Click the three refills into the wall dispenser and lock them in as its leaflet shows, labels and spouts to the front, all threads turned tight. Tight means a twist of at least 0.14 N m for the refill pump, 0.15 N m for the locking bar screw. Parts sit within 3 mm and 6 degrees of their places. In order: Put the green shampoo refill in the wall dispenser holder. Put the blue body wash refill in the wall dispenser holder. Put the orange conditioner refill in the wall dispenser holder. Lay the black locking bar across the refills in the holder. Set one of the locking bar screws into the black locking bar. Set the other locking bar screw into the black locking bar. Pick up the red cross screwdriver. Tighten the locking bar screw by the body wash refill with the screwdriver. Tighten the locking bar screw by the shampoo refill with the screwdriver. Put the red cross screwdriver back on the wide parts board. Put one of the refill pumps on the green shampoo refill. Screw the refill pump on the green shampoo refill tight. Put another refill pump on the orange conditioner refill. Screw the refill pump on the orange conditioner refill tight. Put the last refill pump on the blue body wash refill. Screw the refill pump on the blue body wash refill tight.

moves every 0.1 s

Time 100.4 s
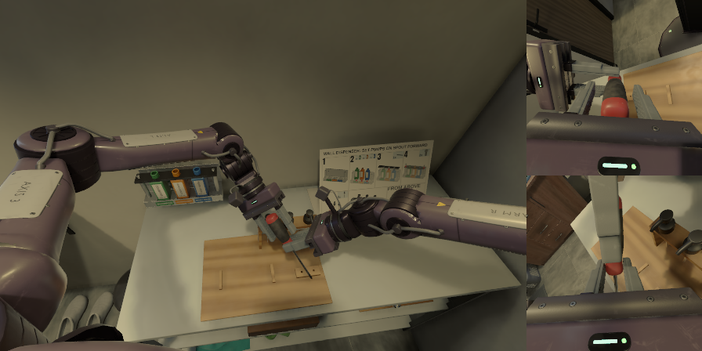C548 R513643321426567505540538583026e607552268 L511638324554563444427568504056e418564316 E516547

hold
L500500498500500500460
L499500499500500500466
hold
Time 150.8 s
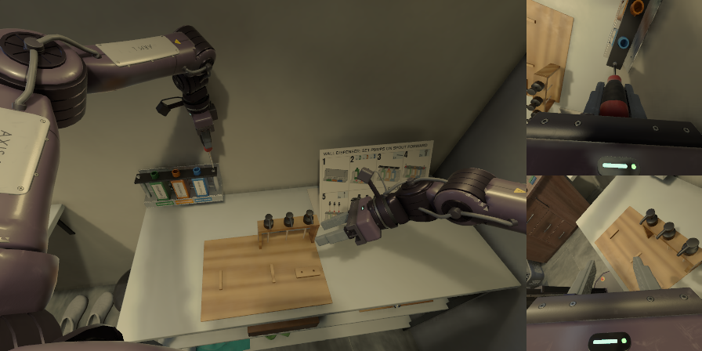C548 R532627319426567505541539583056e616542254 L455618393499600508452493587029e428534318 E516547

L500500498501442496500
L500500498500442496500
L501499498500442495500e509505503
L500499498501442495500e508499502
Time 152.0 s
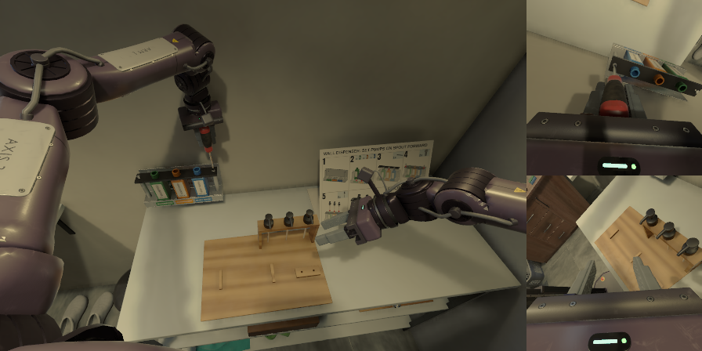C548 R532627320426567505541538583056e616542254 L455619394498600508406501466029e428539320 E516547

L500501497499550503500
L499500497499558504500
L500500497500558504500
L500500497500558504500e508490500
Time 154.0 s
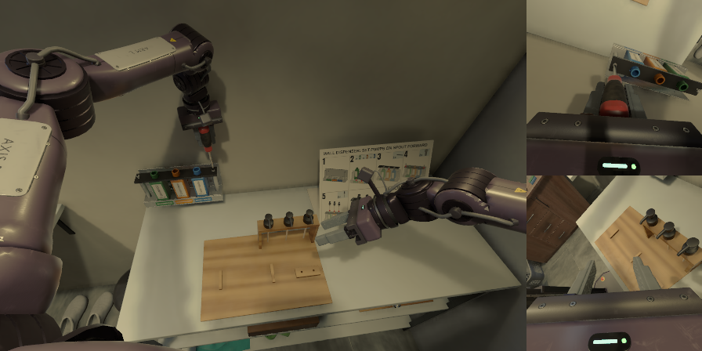C548 R532626319426567505541538583056e616542254 L455619393499600508405502469029e428538319 E516547

L500501497500546504500e508493501
L500500497499556504500
L500500497499560505500
L501500497500561505500
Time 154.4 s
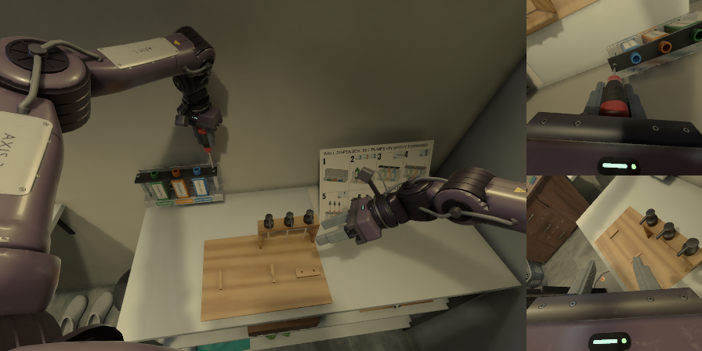C548 R532627319426567505541539583056e617542254 L455619393499600508410496543029e429535318 E516547

L500500497500561504500
L500500497500561504500
L500500497500558504500e505501502
L501498497499539503500
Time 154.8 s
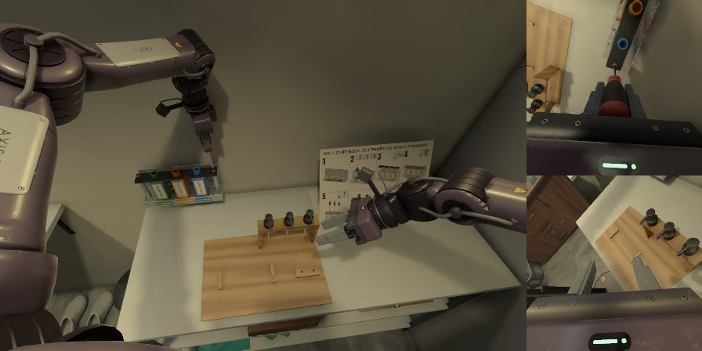C548 R532627319426567505541538583056e616542254 L454619393499600508473492596029e429532318 E516547

L501496497500513501500
L502495497500483498500
L502495497501458496500
L502497497501444495500
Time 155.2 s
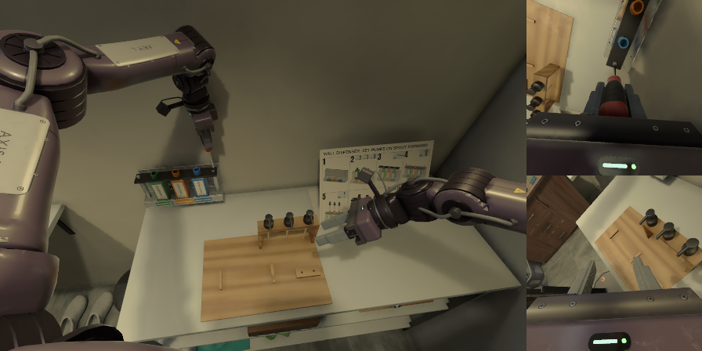C548 R532627319426567505541539583056e616542254 L455618393499600508452492588029e428534318 E516547

L499500497500442495500e506511504
L499500498500443496500
L501499499501443496500e508506503
L501499499501442495500
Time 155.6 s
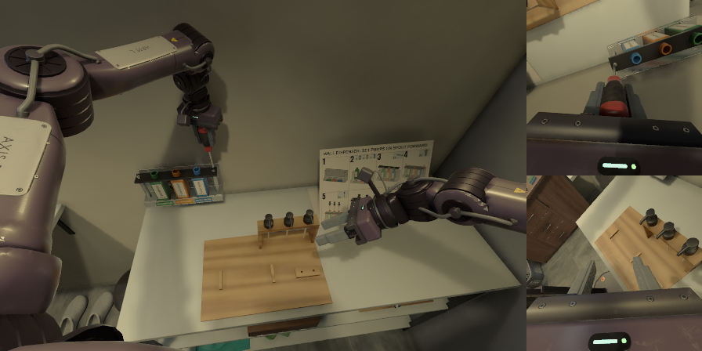C548 R532627319426567505541539583056e617542254 L455618393499600508402497518029e428537319 E516547

L501499498501446495500e508503503
L499501497500467497500
L500502497500489499500
L499503498
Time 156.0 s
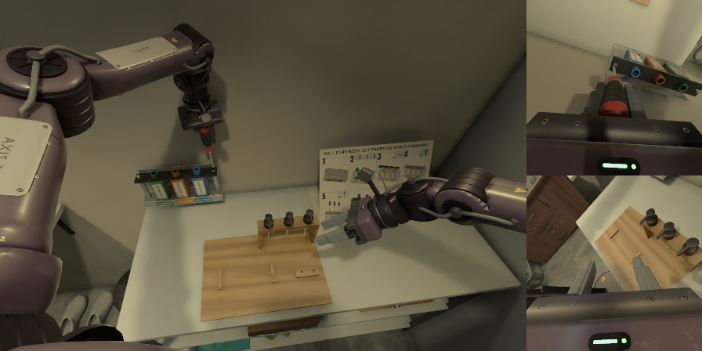C548 R532627319426567505541538583056e616542254 L455619394499600508406502466029e428538319 E516547

hold
hold
L500497498
L499492498
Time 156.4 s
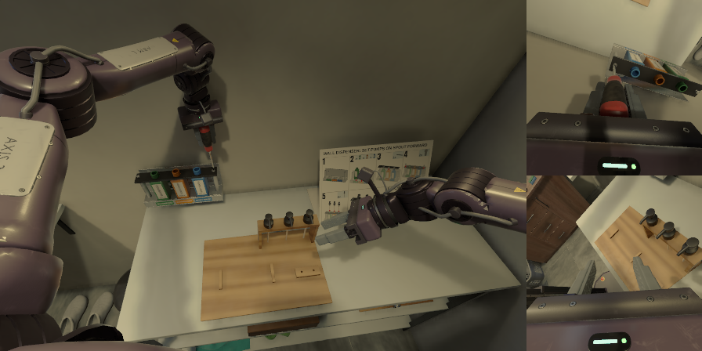C548 R532627320426567505541539583056e616542254 L455618394499600508406502466029e428538319 E516547

L500489498
L500491496
L500495496
hold
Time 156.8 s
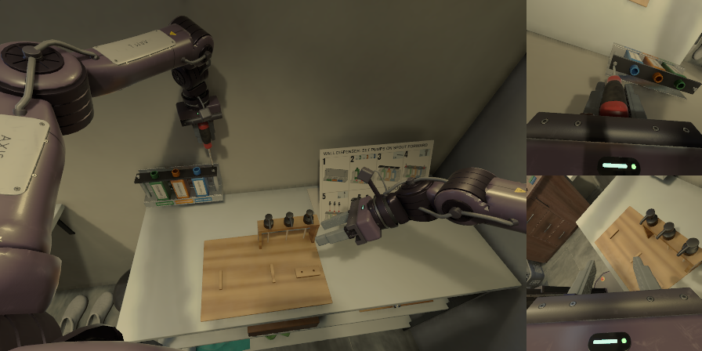C548 R532627319426567505541539583056e616542254 L455615393499600508406502467029e428536319 E516547

L500499498
hold
hold
hold
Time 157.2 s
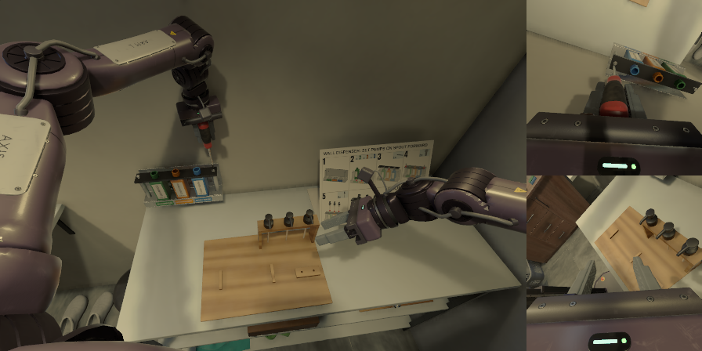C548 R532627319426567505541539583056e616542254 L455615393499600508406502467029e429536319 E516547

L499501496500499501500
L499504496
L500505497
L500505498
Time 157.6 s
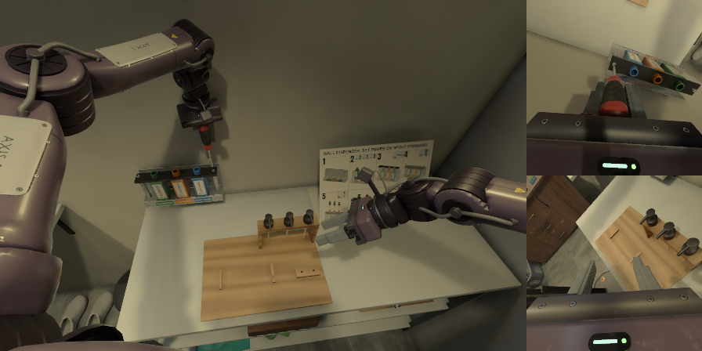C548 R532627319426567505541538583056e616542254 L455617393498600508406501466029e429537319 E516547

L500504498
L500502497
L499500497
hold
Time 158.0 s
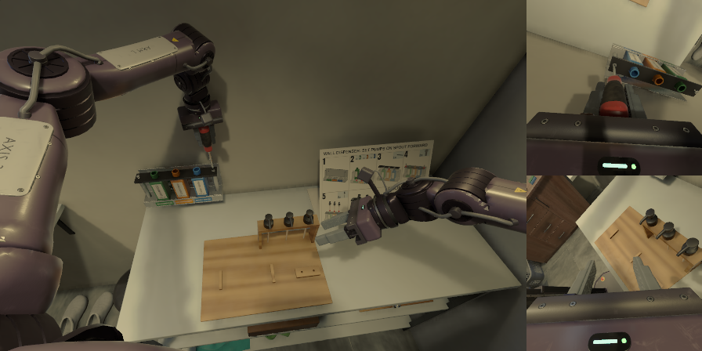C548 R532627319426567505541539583056e616542254 L455619393498600508406501466029e428538319 E516547

L500499497
hold
L500499498500504500500
L500499498500524502500e506496500
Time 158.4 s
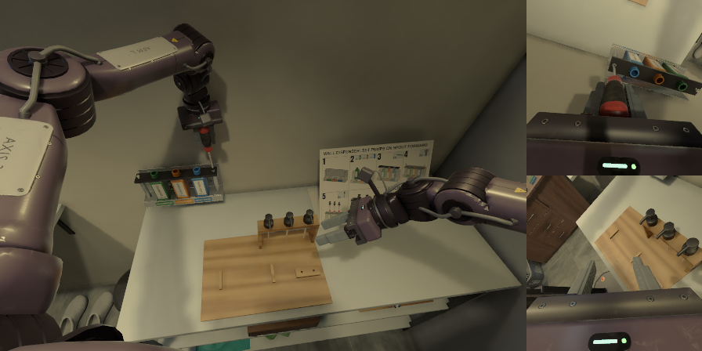C548 R532627319426567505541539583056e616542254 L455619393499600508404501473029e428538319 E516547

L499499497500546503500
L499499497500556504500
L499499497500557505500e508491500
L499500498500558505500
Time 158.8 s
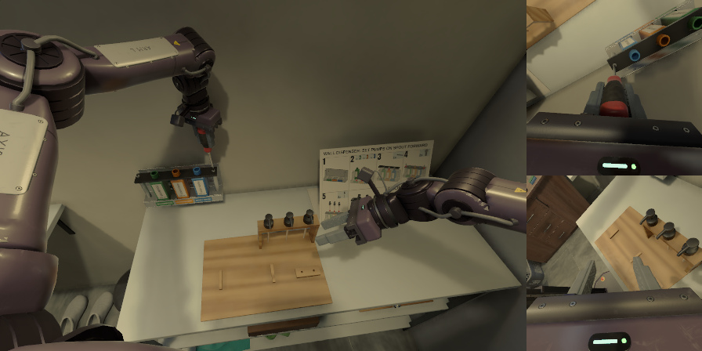C548 R532627319426567505541538583056e617542254 L455619393499600509416495554029e428533318 E516547

L499499498499557505500
L499499498499557505500e508502502
L499500499499554504500
L499501499500533502500e505506503
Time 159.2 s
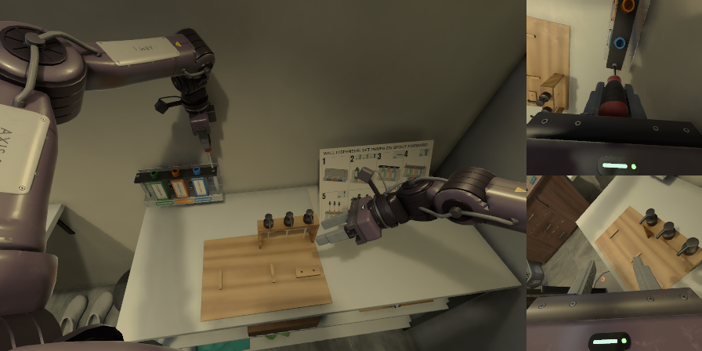C548 R532626319426567505541539583056e616542254 L454619393499600508482492598029e429531318 E516547

L500501497500511501500
L500499498500500500500
hold
hold
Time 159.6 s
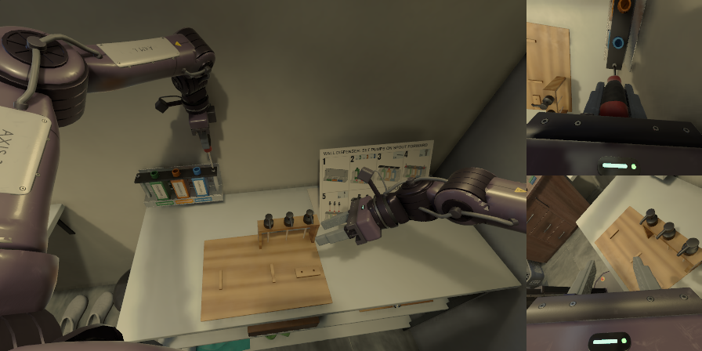C548 R532627319426567505541539583056e616542254 L454619393499600508482492598029e429533318 E516547

hold
hold
L500498497
L500497497
L500495497
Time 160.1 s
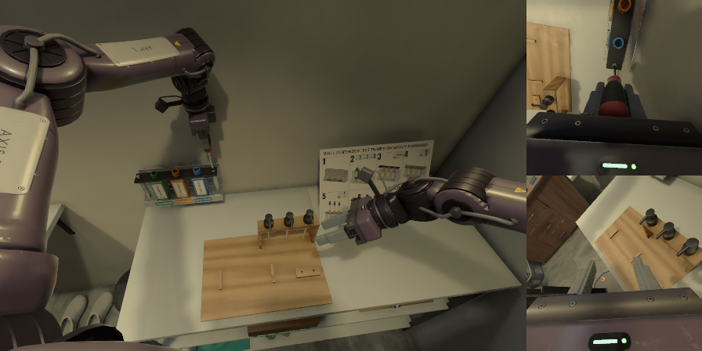C548 R532627319426567505541539583056e616542254 L454619393499600508482492598029e429532318 E516547

L500493497500500500500
hold
hold
hold
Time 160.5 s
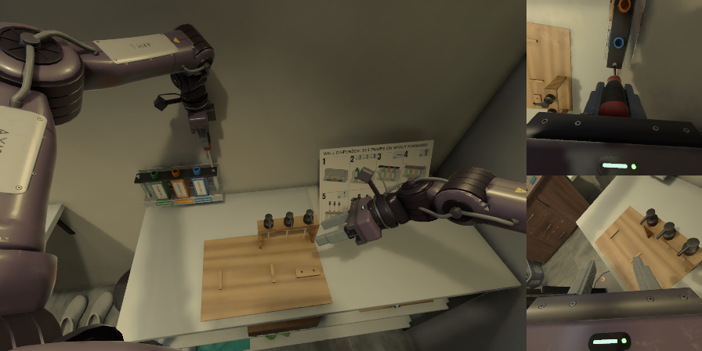C548 R532626319426567505541538583056e616542254 L454617393499600508482492598029e429532318 E516547

hold
hold
hold
L499499499
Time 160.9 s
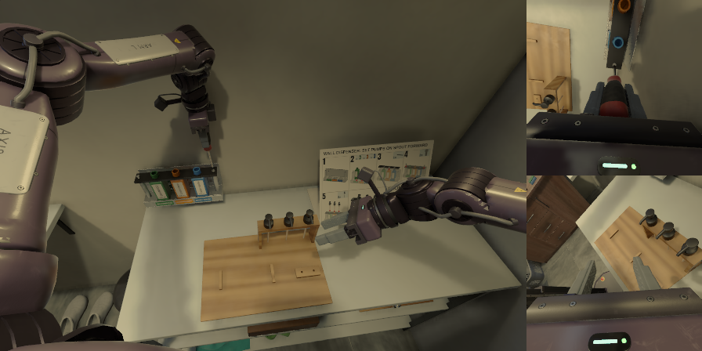C548 R532627319426567505541539583056e616542254 L454618393499600508482492598029e429532318 E516547

hold
hold
hold
hold
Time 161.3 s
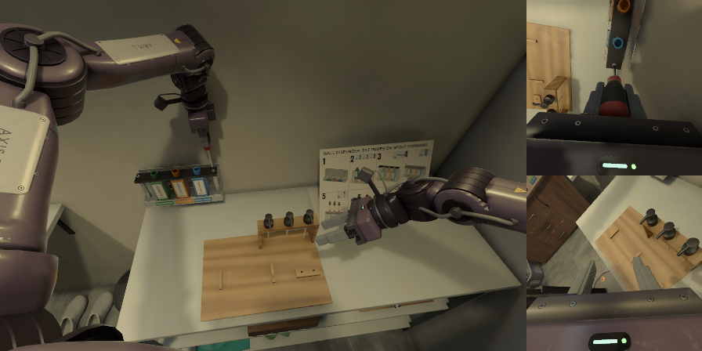C548 R532626319426567505541538583056e616542254 L454617393499600508482492598029e429532318 E516547

L498489497
L494479493500498500500
L479477483500489499500
L465482474500480498500e463490484
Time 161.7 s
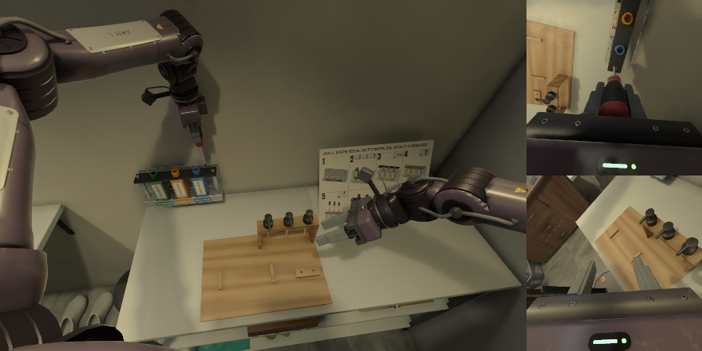C548 R532627319426567505541539583056e616542254 L447610389499600508470492595029e423528315 E516547

L460489474501472497500e462495483
L461494478500466497500
L463496484500464497500
L464498488500463498500
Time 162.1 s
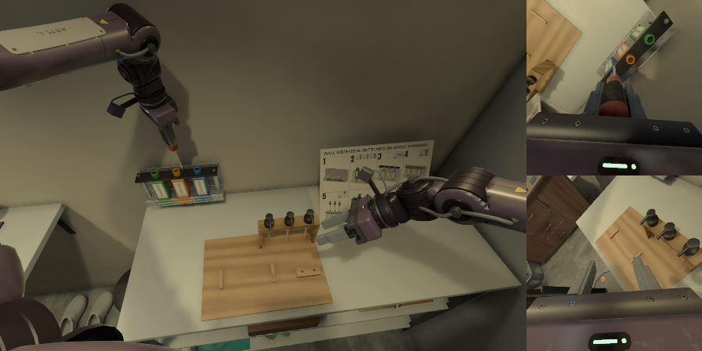C547 R532626320426567506541538583056e617542254 L431608381499600509427494568029e406528307 E516547

L464498491500463498500
L463499493500463497500
L462500496500463497500e491505494
L462501499500464498500
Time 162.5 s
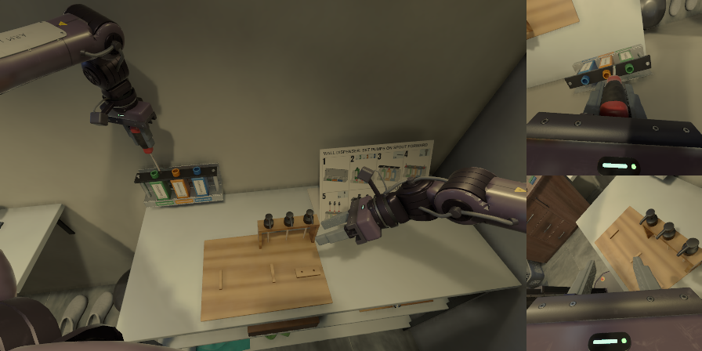C548 R532626320426567505541539583056e617542254 L414608380499600508401498517029e398531302 E516547

L462501504501465498500
L462504506501467498500
L465506509500474498500
L468508510500481499500
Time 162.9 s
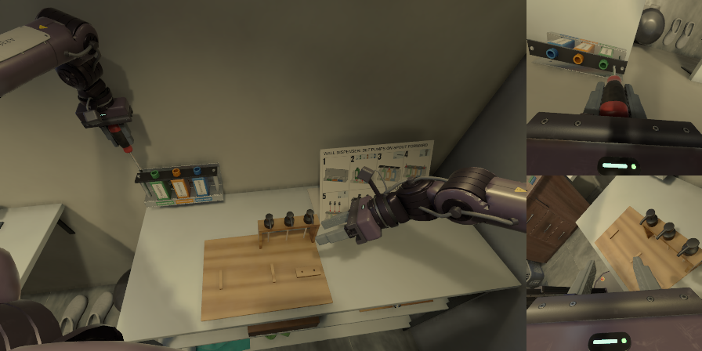C548 R532626320426567505541538583056e617542254 L397611384499600507404501472029e399535304 E516547

L478509507501490500500
L488509502501497500500
L495504499
hold
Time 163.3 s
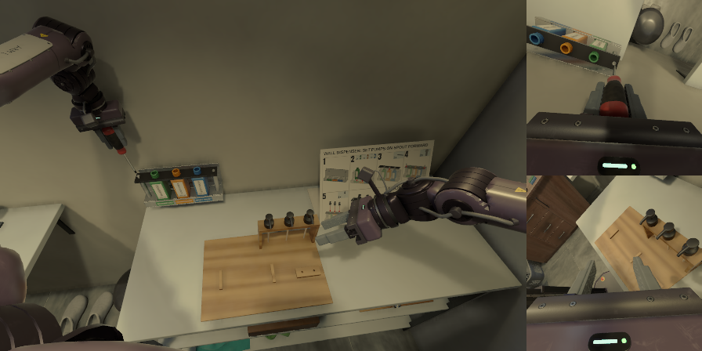C548 R532626319426567505541539583056e617542254 L391614386499600508406502467029e401537306 E516547

L502498497
hold
L502499498500499500500
hold
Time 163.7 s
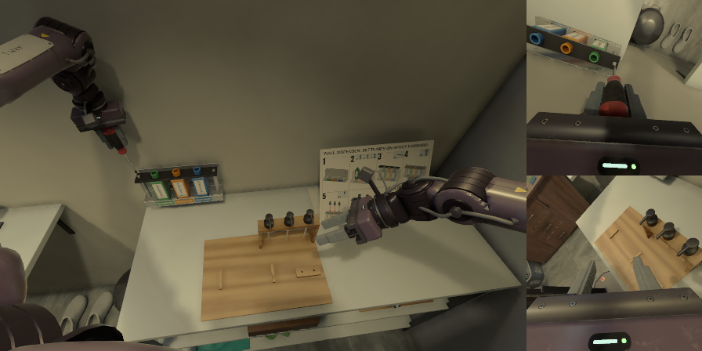C548 R532626320426567505541538583056e617542254 L392614386499600508406502466029e401537307 E516547

L501500498
L501502498
L502504497
L502504497
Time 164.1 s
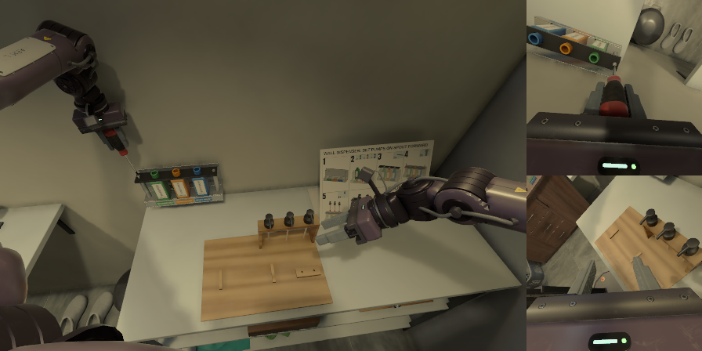C548 R532626319426567505541539583056e617542254 L392616386499600508406502466029e401538307 E516547

L501504497
L501503498
L500502498500513501500
L500500497500537503500e506495504
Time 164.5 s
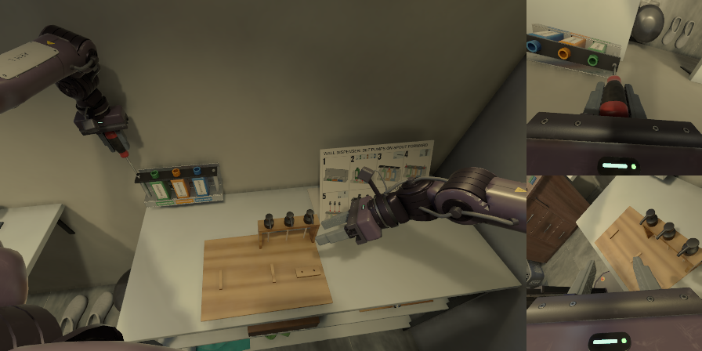C548 R532626320426567505541539583056e617542254 L392618386499600508402501481029e401539307 E516547

L500499497500552504500
L500498498500557505500
L501499498500558505500
L501499498500557505500e506501505
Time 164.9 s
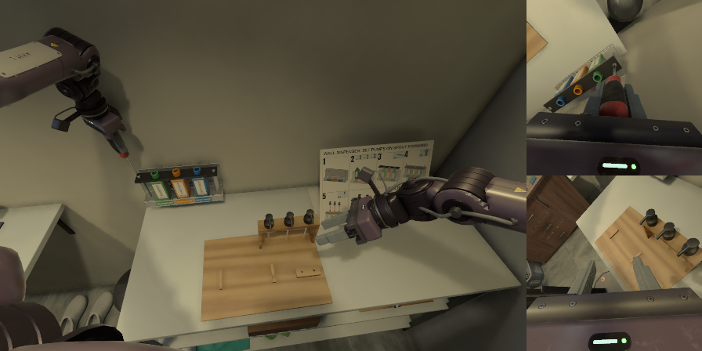C548 R532626320426567505541538583056e617542254 L391618386499600508423494563029e402536306 E516547

L500499499500558505500
L500499499500558505500e505503505
L501500499500545504500
L501501498500521502500
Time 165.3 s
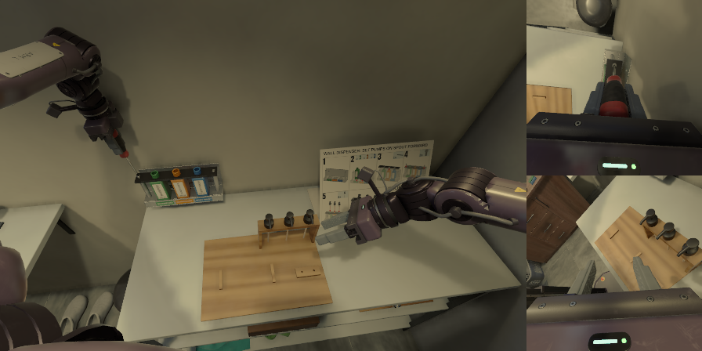C548 R532626320426567505541538583056e617542254 L391618386499600507485492599029e402536307 E516547

hold
hold
hold
L500499498
L501497498501496499500
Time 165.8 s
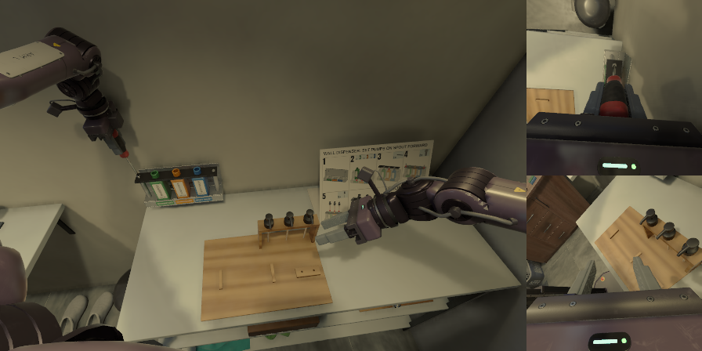C547 R532626320426567505541538583056e617542254 L391618386499600507486492599029e402536307 E516547

L501496497501475498500
L502496497501453496500
L502498496501444495500
L502499496501443496500
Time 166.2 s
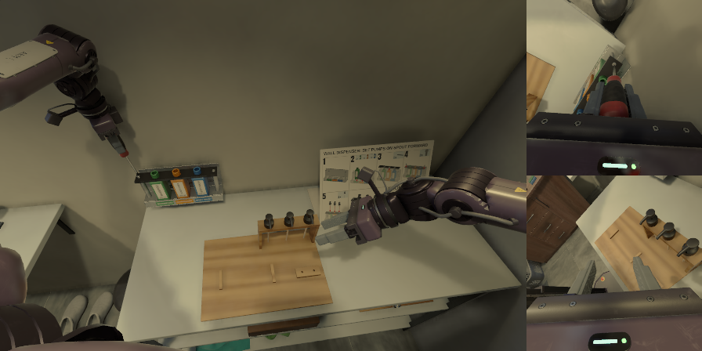C548 R532626319426567505541539583056e617542254 L391617386499600508433494574029e401538306 E516547

L502499497501442496500
L502499497500442495500
L502499497500442495500e508505507
L503499498501447496500
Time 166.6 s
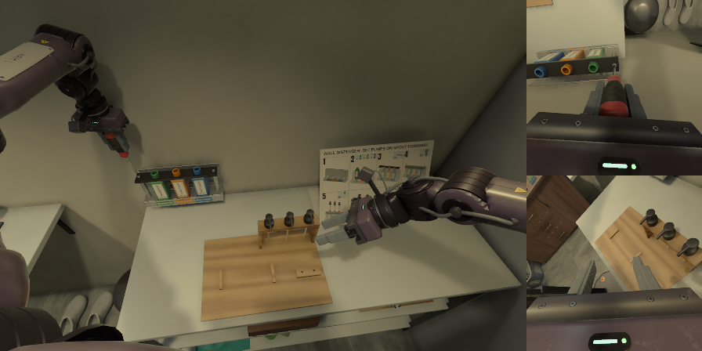C548 R532626320426567505541538583056e617542254 L392618386499600507400499495029e401541307 E516547

L502500498501467497500
L501503497500489499500
hold
hold
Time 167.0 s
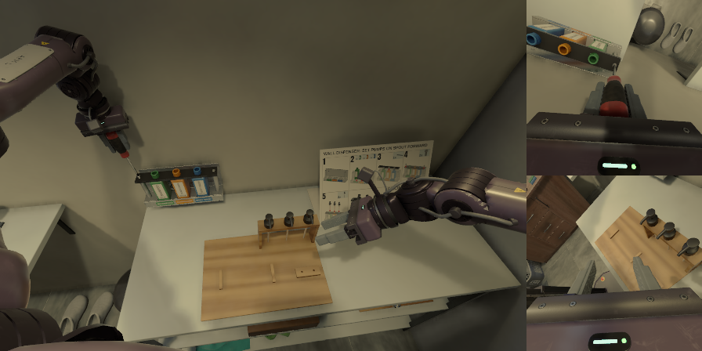C547 R532627320426567505541538583056e617542255 L392618386498600508406501466029e401542308 E516547

hold
L501502498499525501500e506495503
L500501497499550503500
L500501497499558504500
